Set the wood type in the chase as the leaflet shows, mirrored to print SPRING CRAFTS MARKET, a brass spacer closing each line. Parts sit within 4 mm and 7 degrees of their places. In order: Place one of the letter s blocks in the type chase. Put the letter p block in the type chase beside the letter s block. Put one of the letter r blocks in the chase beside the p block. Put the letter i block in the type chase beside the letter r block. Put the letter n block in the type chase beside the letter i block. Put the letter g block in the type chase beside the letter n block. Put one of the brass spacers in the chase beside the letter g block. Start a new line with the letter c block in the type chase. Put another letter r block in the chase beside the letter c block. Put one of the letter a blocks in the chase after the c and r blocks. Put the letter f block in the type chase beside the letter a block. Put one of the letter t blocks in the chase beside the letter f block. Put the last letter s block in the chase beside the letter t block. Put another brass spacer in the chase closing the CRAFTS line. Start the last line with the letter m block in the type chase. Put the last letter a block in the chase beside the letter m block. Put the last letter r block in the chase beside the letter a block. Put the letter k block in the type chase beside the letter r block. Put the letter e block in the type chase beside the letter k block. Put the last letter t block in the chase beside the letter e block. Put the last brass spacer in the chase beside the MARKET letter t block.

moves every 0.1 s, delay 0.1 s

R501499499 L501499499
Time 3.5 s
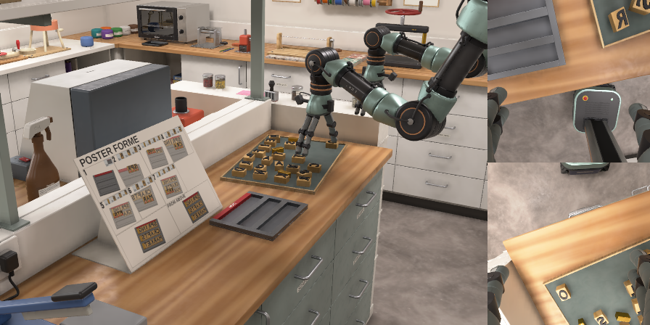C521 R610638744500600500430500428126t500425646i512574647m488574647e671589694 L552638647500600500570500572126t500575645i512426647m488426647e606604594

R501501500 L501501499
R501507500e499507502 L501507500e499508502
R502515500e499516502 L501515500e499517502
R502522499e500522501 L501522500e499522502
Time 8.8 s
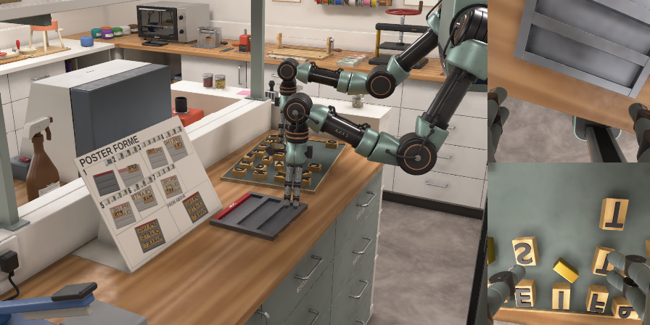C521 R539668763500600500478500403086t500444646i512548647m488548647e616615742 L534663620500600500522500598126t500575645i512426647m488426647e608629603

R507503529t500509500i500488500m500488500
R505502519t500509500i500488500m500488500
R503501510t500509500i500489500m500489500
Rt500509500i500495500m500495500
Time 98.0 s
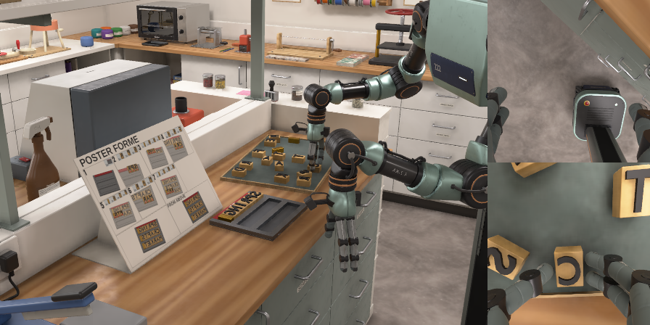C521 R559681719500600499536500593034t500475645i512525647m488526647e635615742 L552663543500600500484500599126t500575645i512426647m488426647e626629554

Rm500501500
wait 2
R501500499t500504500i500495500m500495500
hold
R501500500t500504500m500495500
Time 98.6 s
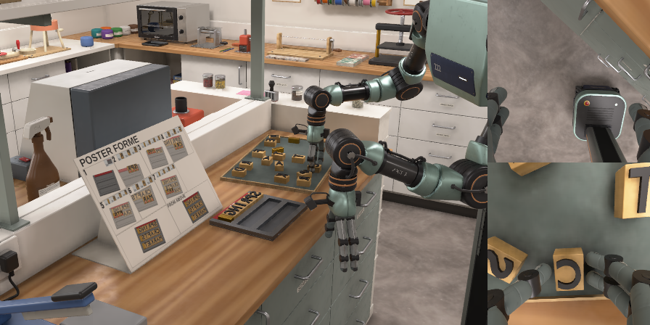C521 R559682719500600500536500593036t500473645i512526647m488526647e635616741 L552663543500600500484500599126t500575645i512426647m488426647e626629554

Rt500504500i500495500m500495500
R501499500t500504500i500495500m500494500
Rt500499500i500499500m500499500
R501497499t500503499i500498499m500497499
R501494499t500507498i500495498m500495498
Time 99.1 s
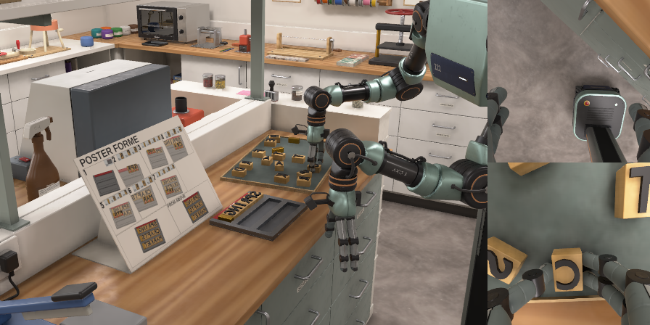C521 R559683719500600500536500593027t500477646i512521647m488521647e635616740 L552663543500600500484500599126t500575645i512426647m488426647e626629554

R501489500t500511496i500493497m500493497
R501485500t500510497i500494498
R501483500t500510497i500493498m500492498
R501483499m500492498
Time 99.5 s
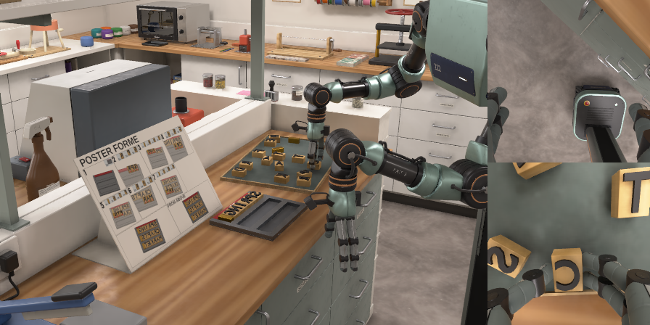C521 R559679719500600500536500593026t500478645i512520646m488520646e635614743 L552663543500600500484500599126t500575645i512426647m488426647e626629554

R498485496500501501500
R493488491500503501500
R486492484501505501500
R480497477501506502500
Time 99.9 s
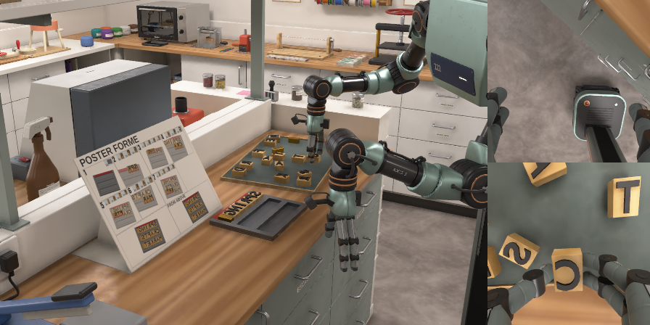C521 R558673717499600500538501592026t500478645i512520646m488520647e633613744 L552663543500600500484500599126t500575645i512426647m488426647e626629554

R473499468501509503500
R467500462502511503500
R464500459502512503500
R463499457502512503500
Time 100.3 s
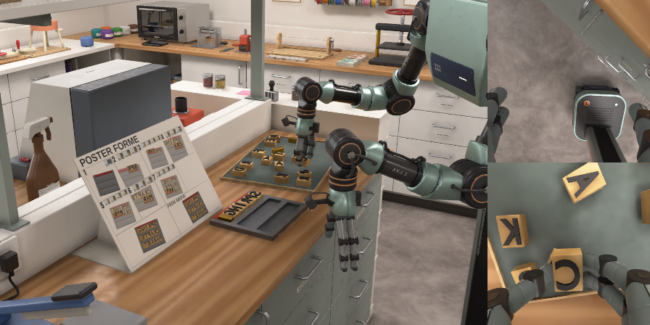C521 R546673705496600502549501587026t500478645i512520646m488520647e625627723 L552663543500600500484500599126t500575645i512426647m488426647e626629554

R463499457503511503500
R465499460503511503500
R470499466502510503500
R477499474502508503500
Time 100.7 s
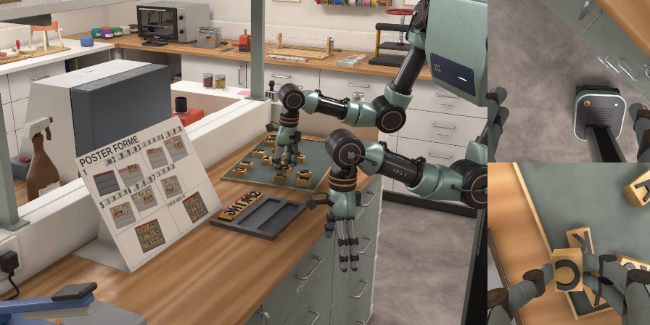C521 R530673688494600506563500577026t500478645i512520646m488520647e611631696 L552663543500600500484500599126t500575645i512426647m488426647e626629554

R485499482501505502500
R490499488500503502500
R496499495
hold
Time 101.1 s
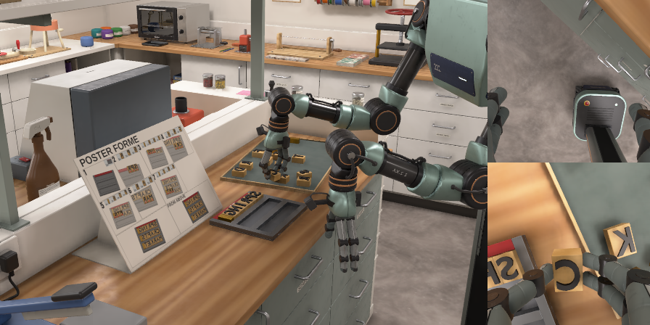C521 R522673679491599508570500572026t500478645i512520646m488520647e604629686 L552663543500600500484500599126t500575645i512426647m488426647e627629554

hold
R501499501500500500500
B500500501
B498498510
R501499500 B495494527
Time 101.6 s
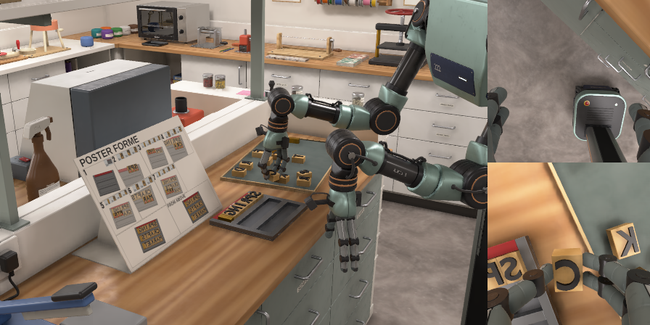C521 R521673678491599508570500571026t500478645i512520646m488520647e604629686 L552663543500600500484500599126t500575645i512426647m488426647e627629554

B492490545
B490488557
B489487561
B489488560
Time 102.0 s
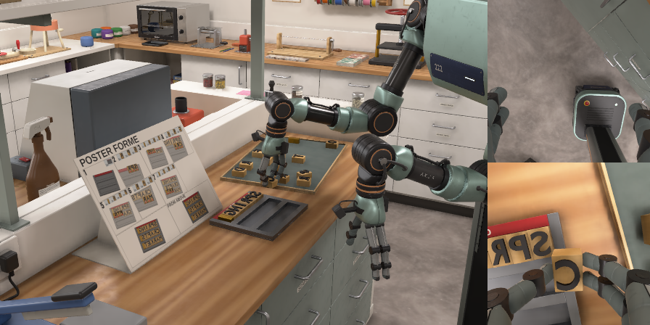C521 R519673663490599507559501580026t500478645i512520646m488520647e601629682 L568663533500600500471500596126t500575645i512426647m488426647e638629555

B492490548
B495494533
hold
hold
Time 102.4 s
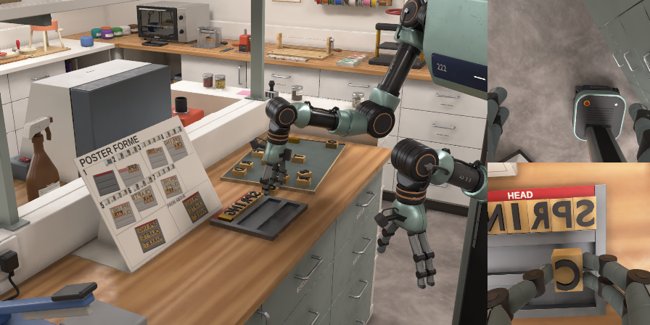C521 R519673649489599506549500587026t500478645i512520646m488520647e597629677 L584663526500600500459500591126t500575645i512426647m488426647e652629556

hold
hold
hold
hold
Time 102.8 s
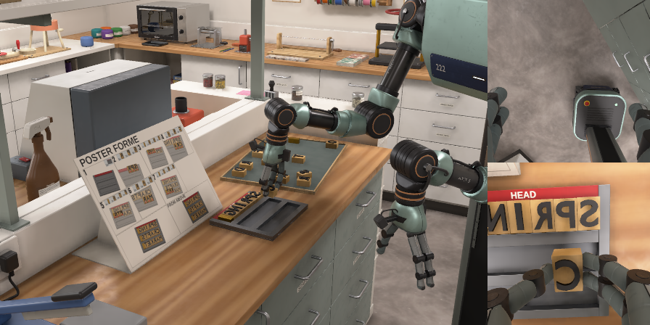C521 R518673649489599506549500587026t500478645i512520646m488520647e597629677 L583663526500600500459500591126t500575645i512426647m488426647e652629556

hold
hold
hold
hold
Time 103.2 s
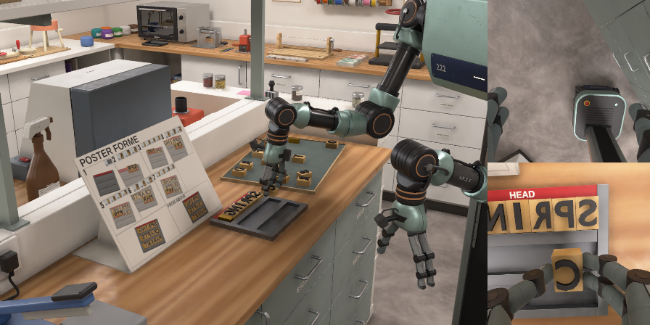C521 R518673649489599505549501587026t500478645i512520646m488520647e597629677 L583663526500600500459500591126t500575645i512426647m488426647e652629556

R501499501
R502503502
R502507504
R501511503
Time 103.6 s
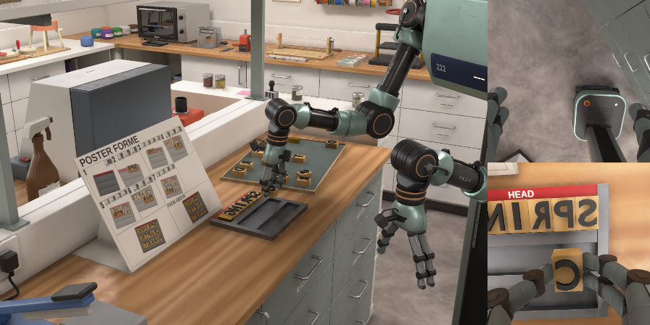C521 R519674649489599505549500587026t500478645i512520646m488520647e597629678 L583663526500600500459500591126t500575645i512426647m488426647e652629556

R500514502
R501515501
R502512500
R503507499500500500500
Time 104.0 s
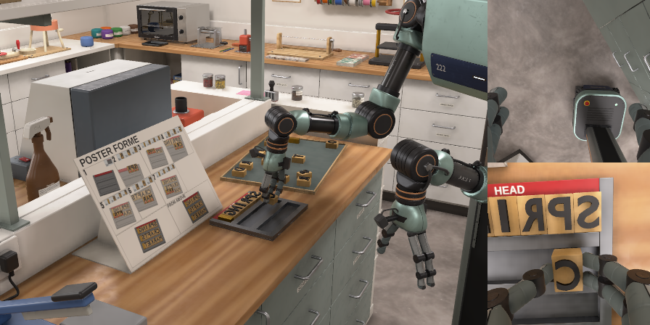C521 R519680650489599506549500587026t500478645i512520646m488520647e598630678 L583663526500600500459500591126t500575645i512426647m488426647e652629556

R503503499500500499500
R501502500497500495500
R499503501495500492500
R499505502495500492500
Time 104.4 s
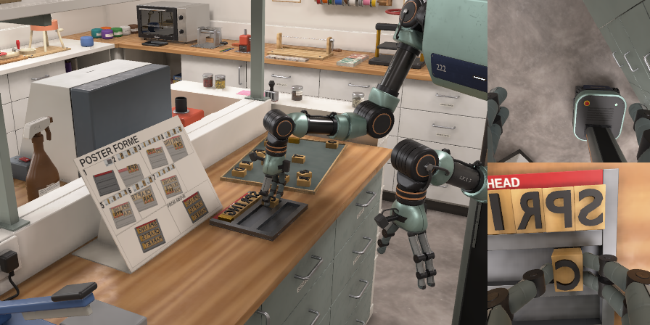C521 R519682650494600503549500587026t500478645i512520646m488520647e597629679 L583663526500600500459500591126t500575645i512426647m488426647e652629556

R499504501497500495500
hold
hold
hold
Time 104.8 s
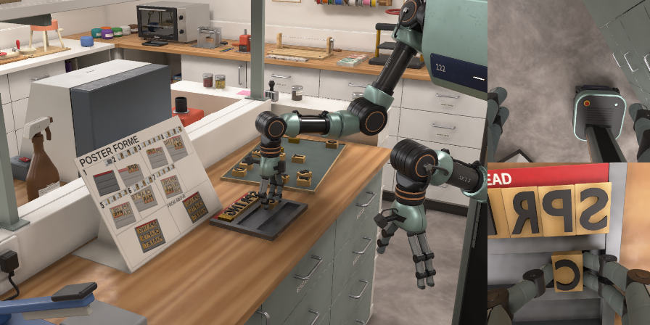C521 R519684650500600500549500587026t500478645i512520646m488520647e592627680 L583663526500600500459500591126t500575645i512426647m488426647e652629556

Rt500505499i500496499m500496499
R501498501t500501500i500499500m500499500
Rt500499500i500502500m500502500
R501498500t500497500i500503500m500503500
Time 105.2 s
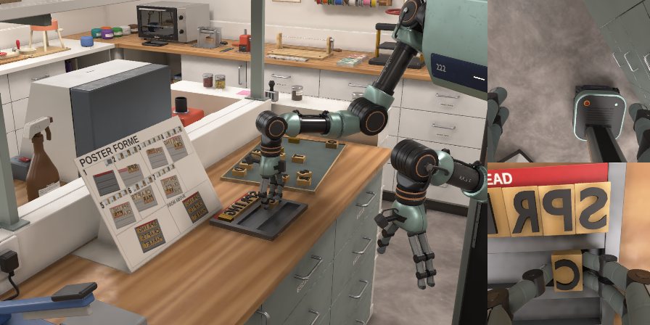C521 R519683650500600500549500587027t500477646i512521646m488521647e592628680 L583663526500600500459500591126t500575645i512426647m488426647e653629556

R501496500i500503500
R501492500
R501485501m500502500
R501479502i500501500
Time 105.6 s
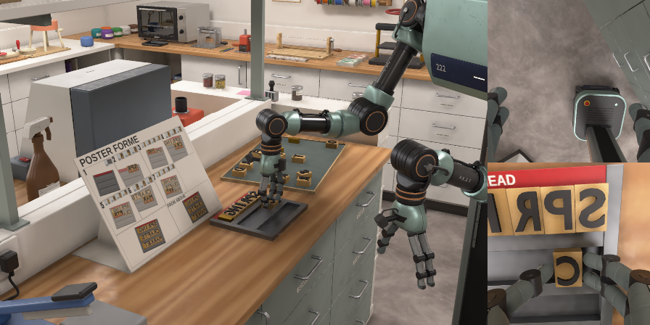C521 R519681650500600500549500587032t500474645i512524646m488523647e592628680 L583663526500600500459500591126t500575645i512426647m488426647e652629556

R499479506500499500500i500501500
R497482513
R495489525500498500500
R493495535500497500500
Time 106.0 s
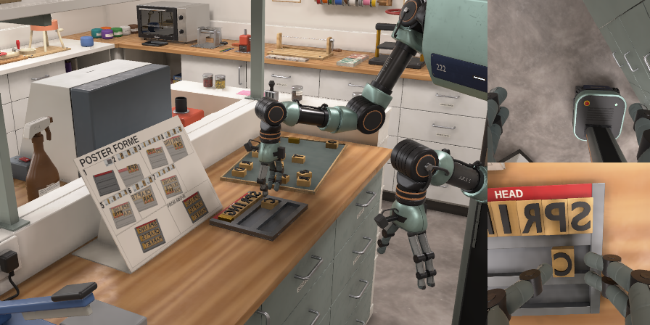C521 R518673653500600500548500588034t500474645i512525647m488525647e591627683 L583663526500600500459500591126t500575645i512426647m488426647e652629556

R490499547500497500500
R488500555500496500500
R486499563500495500500
R485498565500495500500
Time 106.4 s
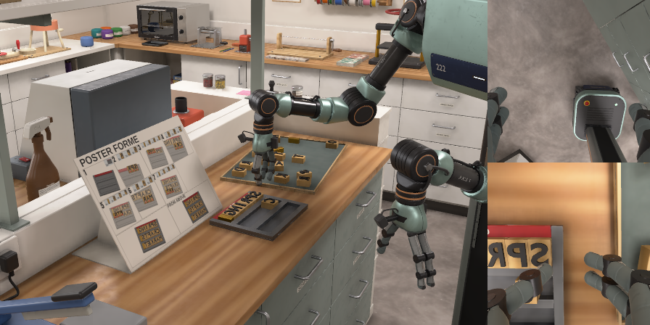C521 R514673670500600500544500590034t500474645i512525647m488525647e588625698 L583663526500600500459500591126t500575645i512426647m488426647e652629556

R486499563500495500500
R487499562500495500500
R487499562500495500500
R487498559500496501500
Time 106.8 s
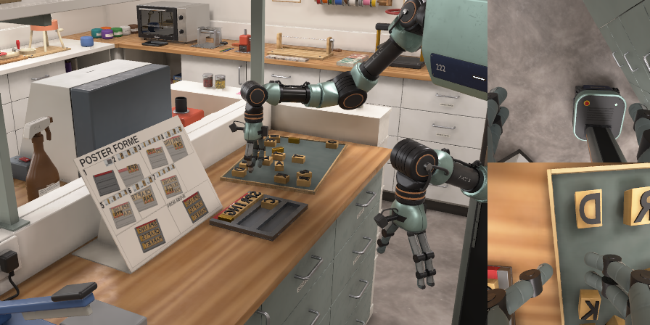C521 R507673701500600500536500593034t500474645i512525647m488525647e585617717 L583663526500600500459500591126t500575645i512426647m488426647e652629556

R489498549500497501500
R492498540501497501500
R495499527
R497499517501498500500
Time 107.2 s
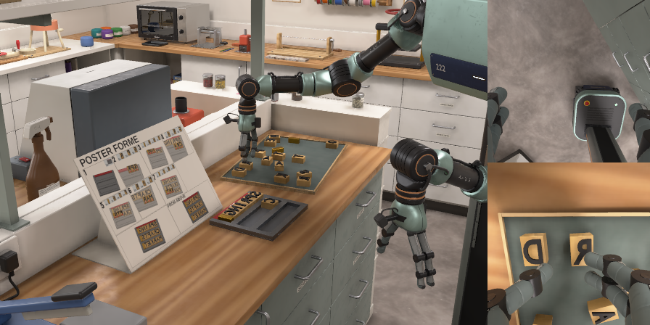C521 R502673721500600500532500595034t500474645i512525647m488525647e582609727 L583663526500600500459500591126t500575645i512426647m488426647e652629556

R499498508
hold
R502499500
hold
hold
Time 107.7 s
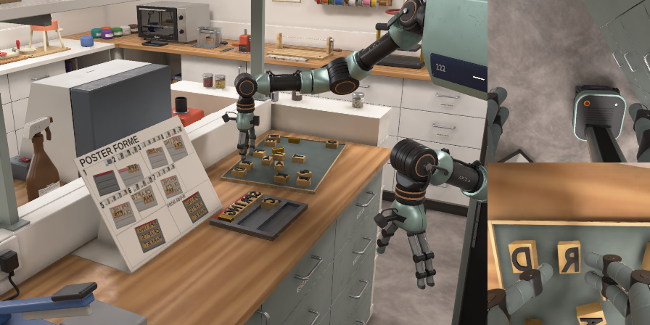C521 R501673724500600500530500595034t500474645i512525647m488525647e581608728 L583663526500600500459500591126t500575645i512426647m488426647e652629556

hold
hold
R502498499
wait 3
R501505500t500498500i500502500m500502500
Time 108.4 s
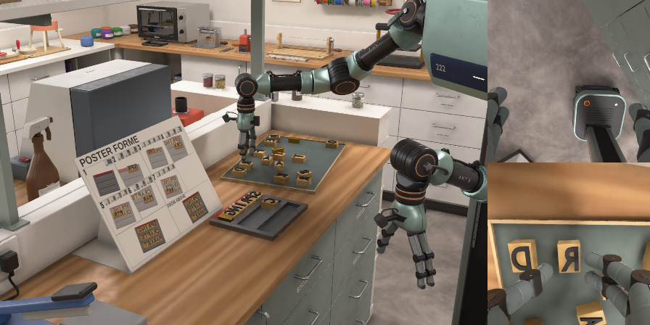C521 R502673724500600500531500595034t500474645i512525647m488525647e581608728 L583663526500600500459500591126t500575645i512426647m488426647e652629556

R501511500499501501500
R502515500
R502515500
R501513499
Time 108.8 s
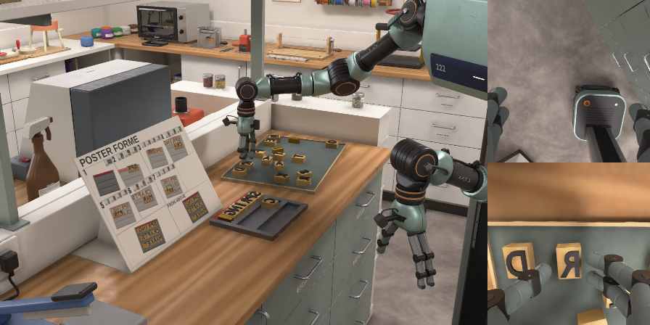C521 R502677725500600499531501595037t500472646i512526647m488526647e581609726 L583663526500600500459500591126t500575645i512426647m488426647e652629556

R501510499
R502505500
R502501500
hold
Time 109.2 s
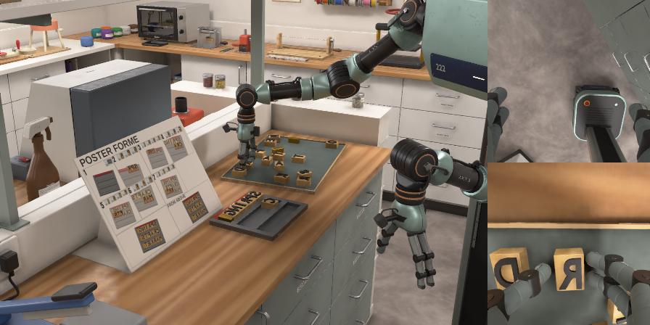C521 R502682724499600499531501595037t500472646i512527647m488527647e581610724 L583663526500600500459500591126t500575645i512426647m488426647e652629556

hold
Rt500505500i500495500m500494500
R501499500
Rt500505500i500495500
Rt500505500i500495500m500494500
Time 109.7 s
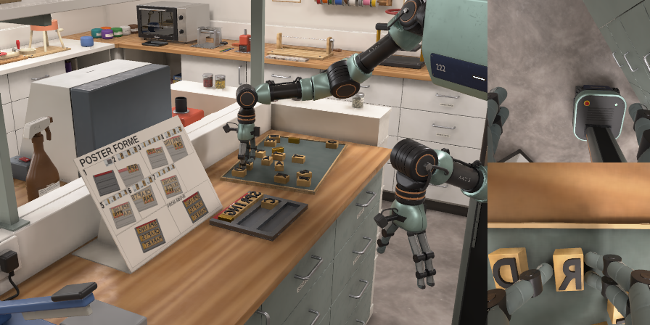C521 R502682725499600499531501595031t500475646i512524647m488523647e581610724 L583663526500600500459500591126t500575645i512426647m488426647e652629556

R501499499t500501500i500495500m500494500
Rt500502499i500499499m500498499
R501497499t500506498i500497499m500496498
R501494499t500510497i500495498m500494497
R502489500t500511496i500493498m500492497
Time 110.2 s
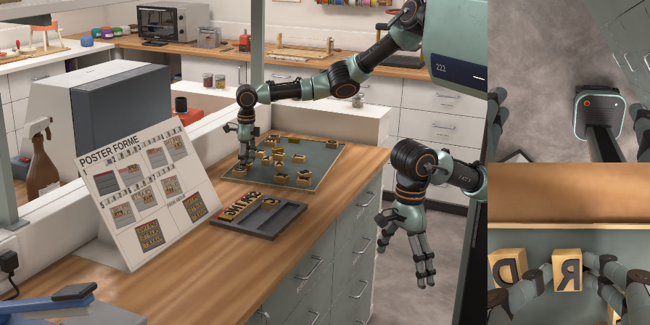C521 R502682724499600499531501595027t500477646i512521647m488521647e581610724 L583663526500600500459500591126t500575645i512426647m488426647e652629556

R502484500t500510497i500492498
R502482500
R502482499
R502484494
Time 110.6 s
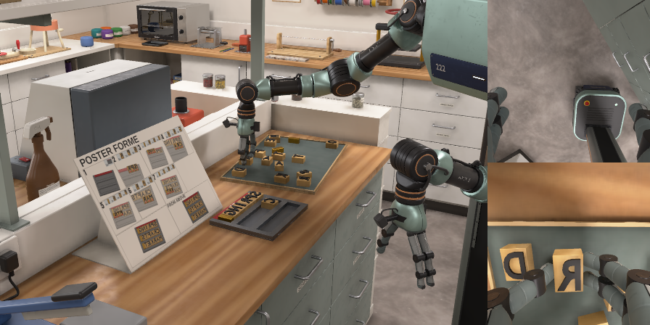C521 R502677724499600499531501595026t500478645i512521646m488520647e582609727 L583663526500600500459500591126t500575645i512426647m488426647e652629556

R502487487500501500500
R503493476501502501500
R505497465501502501500
R507499452501503501500
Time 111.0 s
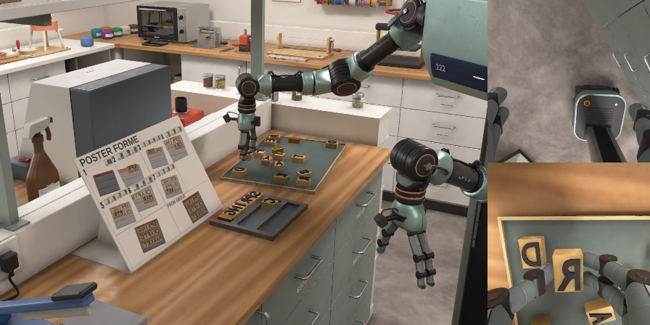C521 R502672719499600500533500595026t500478645i512521647m488520647e582609727 L583663526500600500459500591126t500575645i512426647m488426647e652629556

R508499444501504502500
R508499438500504503500
R508499436500504503500
R508499435501504502500
